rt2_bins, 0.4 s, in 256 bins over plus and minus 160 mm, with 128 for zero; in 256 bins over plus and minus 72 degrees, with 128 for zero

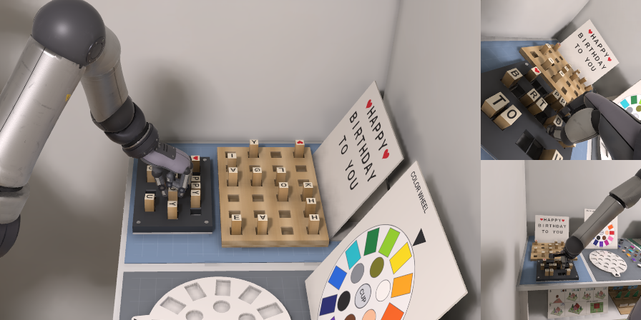R 447 -90 38, 0 0 -100, 78 -62 0, 5, tips 14 26 105, 13 51 105, 5 37 56, -8 35 49. Base. Camera -194 -986 927, 53 60 -60, 77 -64 4

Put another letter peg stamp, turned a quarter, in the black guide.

0 128 127 130 128 128 128 226 127 120 129 127 136 130 128 128 128 128 128 128 128 128 128
